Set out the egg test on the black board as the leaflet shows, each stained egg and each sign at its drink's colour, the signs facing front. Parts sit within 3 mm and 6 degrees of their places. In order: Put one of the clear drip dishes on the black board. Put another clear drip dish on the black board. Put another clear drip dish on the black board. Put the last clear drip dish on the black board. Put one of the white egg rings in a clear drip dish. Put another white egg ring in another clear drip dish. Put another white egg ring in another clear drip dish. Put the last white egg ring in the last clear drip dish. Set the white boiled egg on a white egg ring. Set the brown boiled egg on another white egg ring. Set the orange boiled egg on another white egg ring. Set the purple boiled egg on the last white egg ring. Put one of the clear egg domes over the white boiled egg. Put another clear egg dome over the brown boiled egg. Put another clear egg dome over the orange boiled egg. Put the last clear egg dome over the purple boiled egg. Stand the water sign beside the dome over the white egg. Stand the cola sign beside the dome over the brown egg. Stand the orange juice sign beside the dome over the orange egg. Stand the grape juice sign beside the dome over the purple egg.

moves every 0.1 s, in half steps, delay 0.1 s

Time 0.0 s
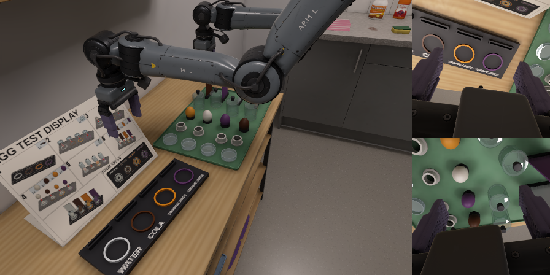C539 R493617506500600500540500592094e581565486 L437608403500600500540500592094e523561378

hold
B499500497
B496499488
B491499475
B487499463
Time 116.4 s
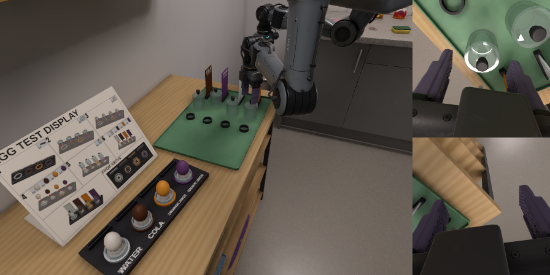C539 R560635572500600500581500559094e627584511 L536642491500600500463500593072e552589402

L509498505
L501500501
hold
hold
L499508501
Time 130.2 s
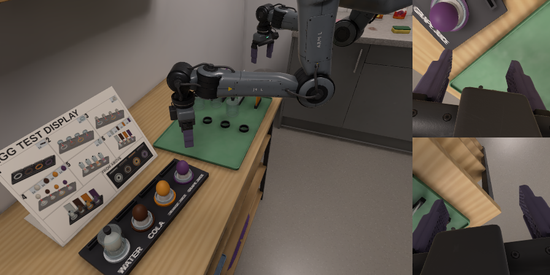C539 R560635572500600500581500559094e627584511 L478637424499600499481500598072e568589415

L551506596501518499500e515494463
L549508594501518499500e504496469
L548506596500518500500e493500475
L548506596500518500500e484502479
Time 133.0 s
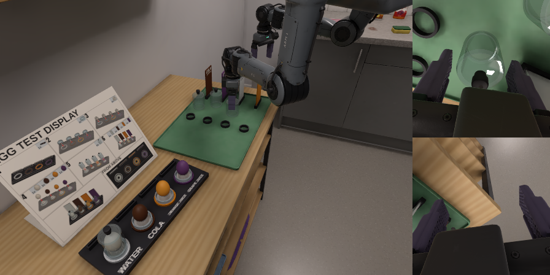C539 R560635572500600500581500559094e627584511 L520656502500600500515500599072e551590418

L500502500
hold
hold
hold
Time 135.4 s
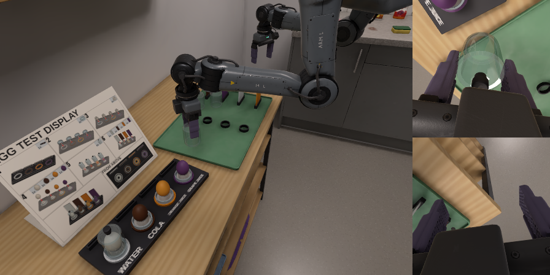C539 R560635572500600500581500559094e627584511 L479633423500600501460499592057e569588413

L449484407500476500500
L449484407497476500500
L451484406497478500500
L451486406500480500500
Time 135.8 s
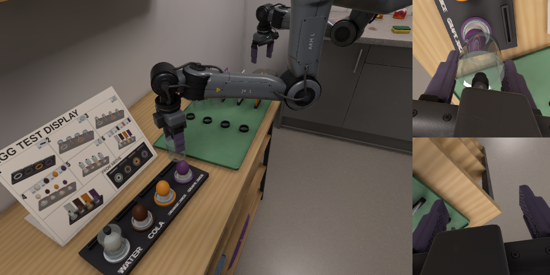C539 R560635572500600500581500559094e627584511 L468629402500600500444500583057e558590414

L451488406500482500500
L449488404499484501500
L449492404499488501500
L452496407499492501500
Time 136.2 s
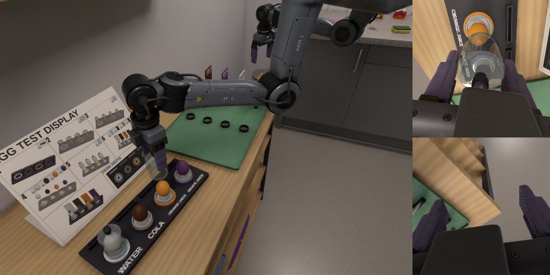C539 R560635572500600500581500559094e627584511 L457627381500600501434500575057e543590410

L455504413499494501500
L460512422
L472526447
L485536472
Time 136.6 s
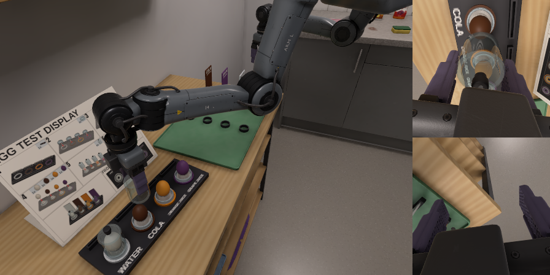C539 R560635572500600500581500559094e627584511 L448628365500600501431500572057e529586403

L494536489
L500526497
L500512500
hold
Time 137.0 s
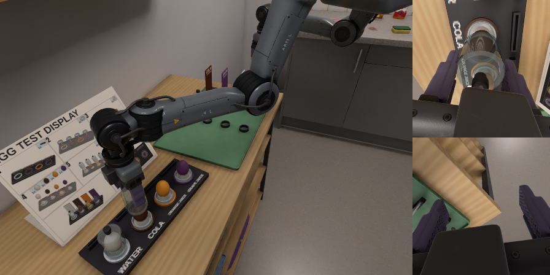C539 R560635572500600500581500559094e627584511 L446635361500600500431500573057e526585402

hold
hold
hold
L501514501499500501500
L502530504496500502500
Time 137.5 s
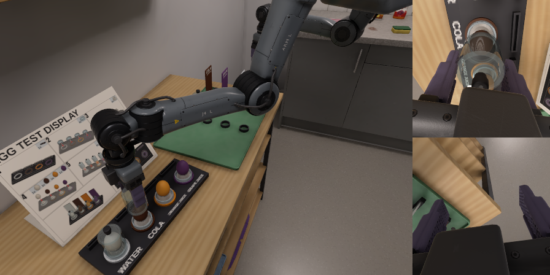C539 R560635572500600500581500559094e627584511 L446635361500600500431500573057e526585402

L502540504494500503500
L501540501495500506500
L501536501496500507500
L501530501496500504500
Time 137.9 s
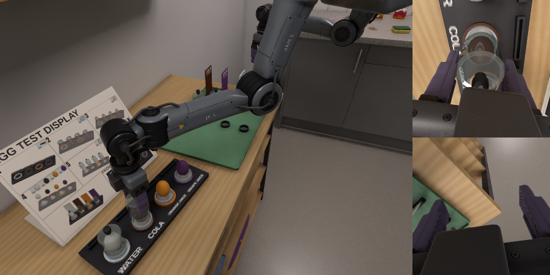C539 R560635572500600500581500559094e627584511 L446644362496600496431500573057e529586404

L500518500497500503500
L500506500
L501502501
L501502501501500499500
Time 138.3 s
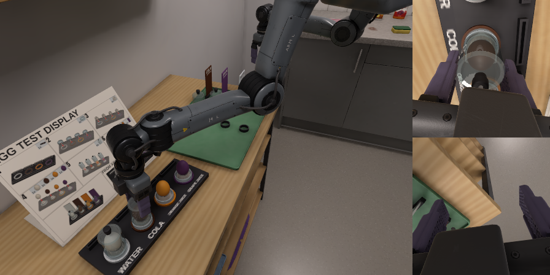C539 R560635572500600500581500559094e627584511 L446648362494600495431500573057e530587405

L500504500504500496500
L497504497505500494500
hold
hold
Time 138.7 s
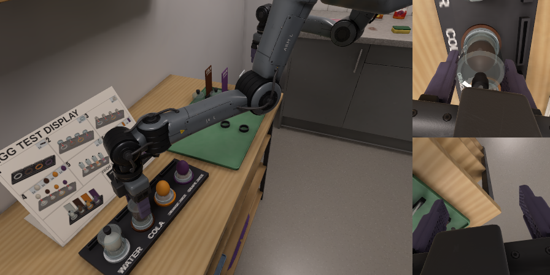C539 R560635572500600500581500559094e627584511 L446649362497600498431500573057e528586404

hold
hold
hold
L499502499503500497500
L497506497504500496500
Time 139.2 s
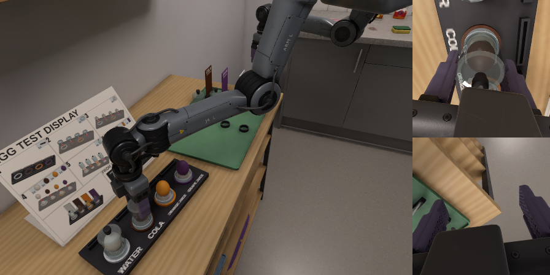C539 R560635572500600500581500559094e627584511 L446649362497600498431500573057e528586404

L497504497503500497500
L499502499501500499511
hold
hold
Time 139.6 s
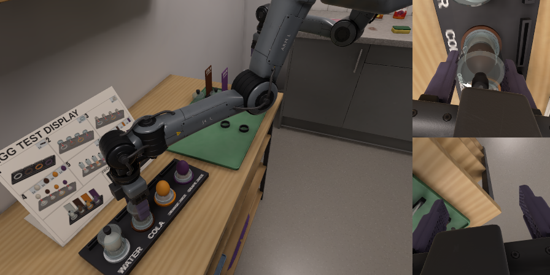C539 R560635572500600500581500559094e627584511 L446650361500600500431500573057e526585403

hold
L500500500
hold
hold
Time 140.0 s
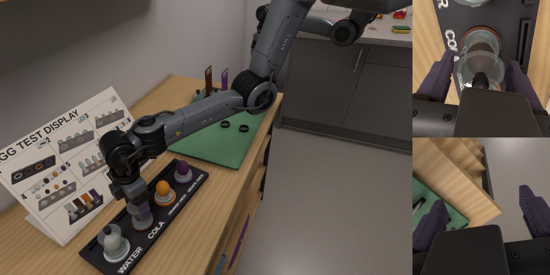C539 R560635572500600500581500559094e627584511 L446650361500600500431500573068e525585403

hold
L500488500
L500474500
L501456501
L502444507500500500504
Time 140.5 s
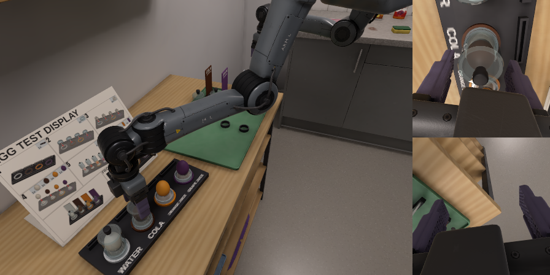C539 R560635572500600500581500559094e627584511 L446647361500600500431500573068e526585403

L506450532
L511462559501502499500
L519478586501506499500
L523488600500510500500
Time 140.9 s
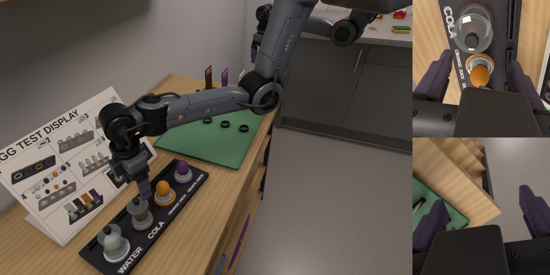C539 R560635572500600500581500559094e627584511 L447636368500600500432500573072e530587405

L524496607500514500500
L521498607501518499500
L521502607501520499500
L521504607500520500500
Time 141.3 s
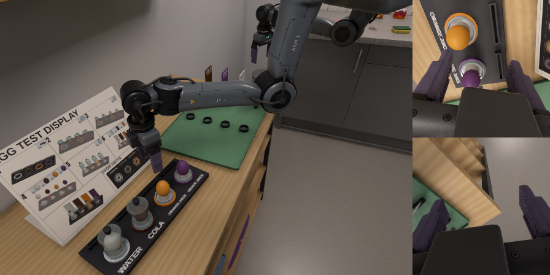C539 R560635572500600500581500559094e627584511 L453634394500600500441500581072e540589411

L523506605500522500500
L523506605501524499500
L523508605503524500500
L523508605501524501500
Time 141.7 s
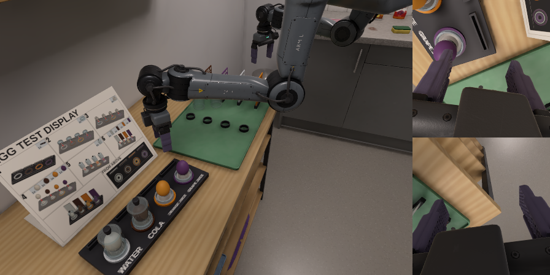C539 R560635572500600500581500559094e627584511 L458636417500600499456501590072e547590413

L523506605500526500500
L521506607501526499500
L521506607501524499500
L521506607501524499500
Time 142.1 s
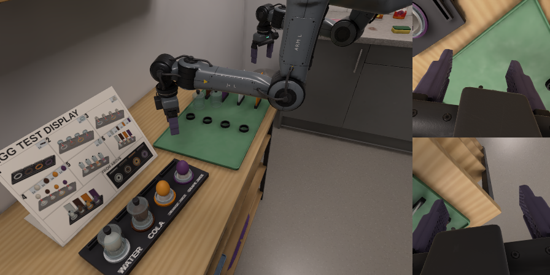C539 R560635572500600500581500559094e627584511 L464637441500600500474500597072e550590414

L523506605501526501500
L523506605501524501500
L523506605501522499500
L521506607501522499500
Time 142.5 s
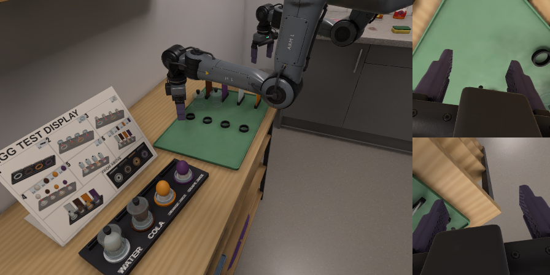C539 R560635572500600500581500559094e627584511 L469639464500600499492501600072e547590417

L521506607500522500500
L523506605500520500500
L523506605503516500500
L523506605503514500500
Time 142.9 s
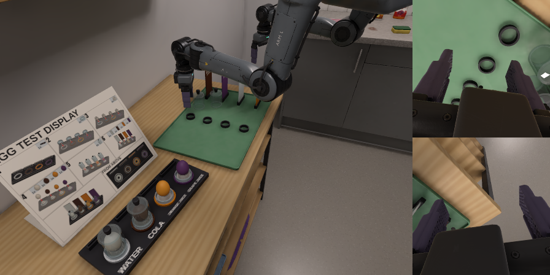C539 R560635572500600500581500559094e627584511 L473640485500600499506501600072e540589425

L523506605500512500500
L520504600
L518504584503502500500
L515504566
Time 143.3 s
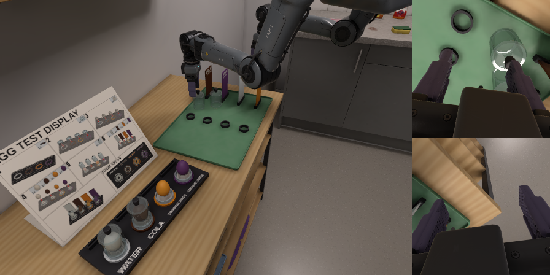C539 R560635572500600500581500559094e627584511 L478641508500600499515501599072e534586437

L510502545
L505500527500500500500
L503500511
hold
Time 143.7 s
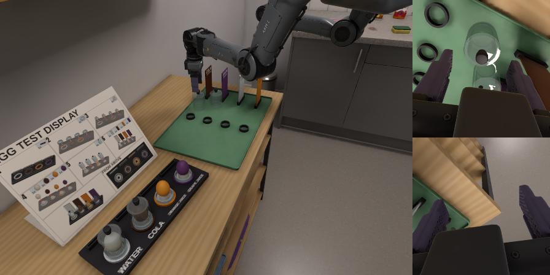C539 R560635572500600500581500559094e627584511 L481642519500600500515500599072e533583444

hold
hold
L500510500
L500522500
L500536500
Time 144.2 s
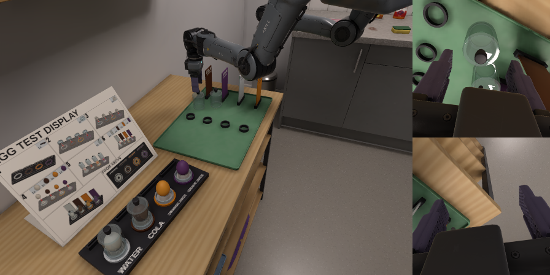C539 R560635572500600500581500559094e627584511 L481642519500600500515500599072e533583445

L500548500
L500548500
L500538500
L500524500
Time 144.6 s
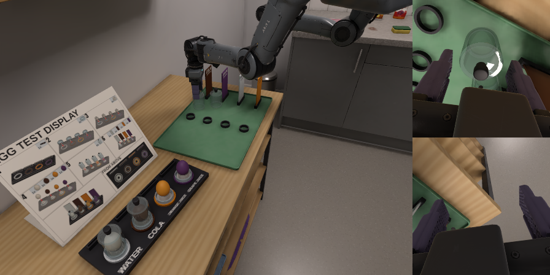C539 R560635572500600500581500559094e627584511 L481652519500600500515500599072e532582446

L500514500500500500478
L500508500
hold
L500502500
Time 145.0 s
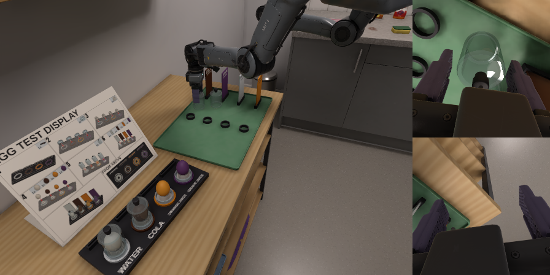C539 R560635572500600500581500559094e627584511 L481656519500600500515500599072e532582447

hold
hold
L500490500
L500476494501500501504
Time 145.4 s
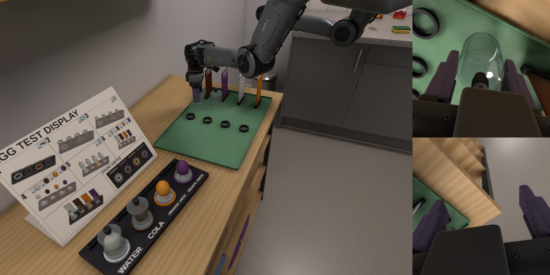C539 R560635572500600500581500559094e627584511 L481656519500600499515500599057e532582447

L496460475
L492452452
L487454426499494499500
L485462407499490499500
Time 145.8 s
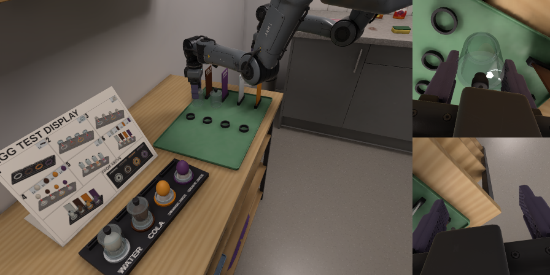C539 R560635572500600500581500559094e627584511 L480647511500600501515500599057e534585441

L486470397499486499500
L484474393500482500500
L483478395500478500500
L483480395499476499500
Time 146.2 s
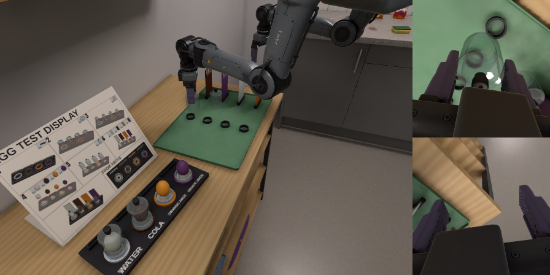C539 R560635572500600500581500559094e627584511 L477641492500600501505499600057e540589427

L483482395497476500500
L483482395499476501500e532504465
L483482392500474500500
L484484393499472499500
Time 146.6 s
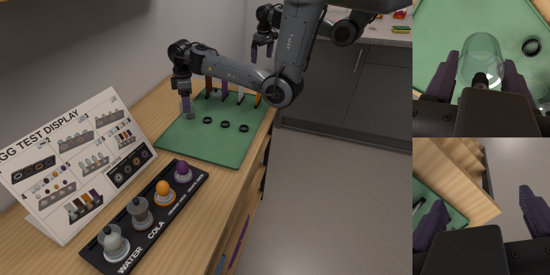C539 R560635572500600500581500559094e627584511 L472636465500600501484499599057e547590417

L483484395499472499500
L483484395500472500500
L484484396499472501500
L483482395497474500500
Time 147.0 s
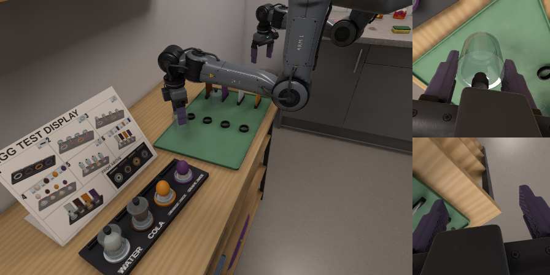C539 R560635572500600500581500559094e627584511 L469633444500600501465499594057e553590414

L481482393499476499500
L483484395500476500500
L484486396499478501500
L484486393499480501500
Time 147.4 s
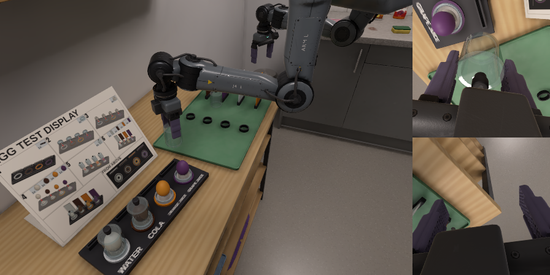C539 R560635572500600500581500559094e627584510 L465629418500600501446500584057e553590412

L483488392500484500500
L481494393499488499500
L483502400499492499500
L486510411
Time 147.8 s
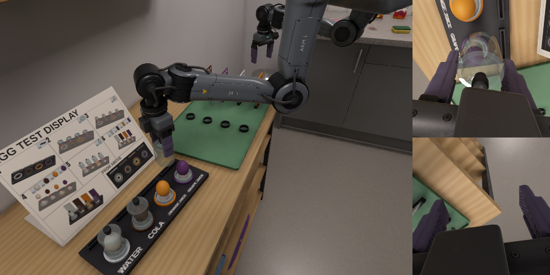C539 R560635572500600500581500559094e627584511 L461627394500600500437500578057e548590411

L490526440
L494536465
L498534487
L500524497
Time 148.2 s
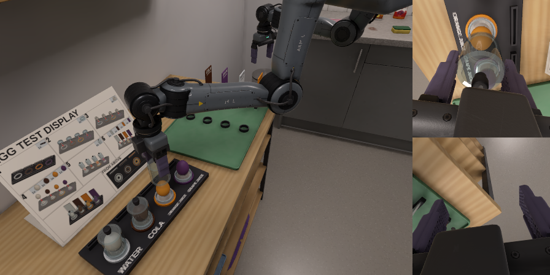C539 R560635572500600500581500559094e627584511 L459633382501600500436500577057e544590410

L499512501
hold
L500500500
hold
hold
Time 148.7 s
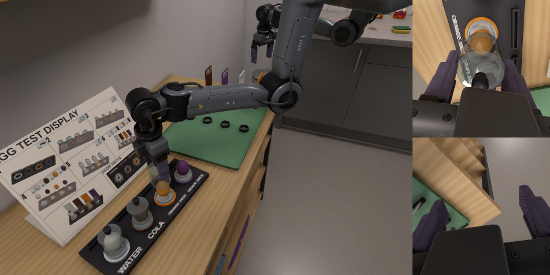C539 R560635572500600500581500559094e627584511 L459635382500600500436500577057e544590410

hold
L500516503497500503500
L503532503496500504500
L504540504496500504500
L501540501496500507500
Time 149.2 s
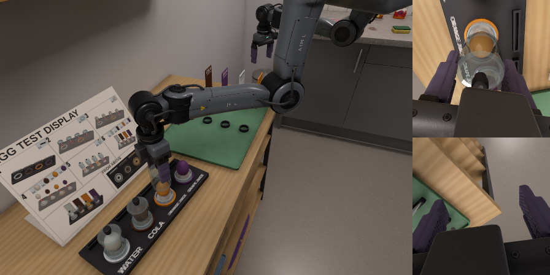C539 R560635572500600500581500559094e627584511 L459639383499600499437500577057e546590411

L501536501496500507500
L501528501496500504500
L500518500497500503500
L500508500
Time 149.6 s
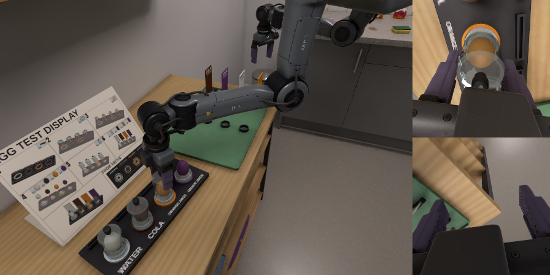C539 R560635572500600500581500559094e627584511 L460647383495600496437500577057e549590413

L501502501500500500500
L501502501501500499500
L500504500504500496500
L496504499505500494500
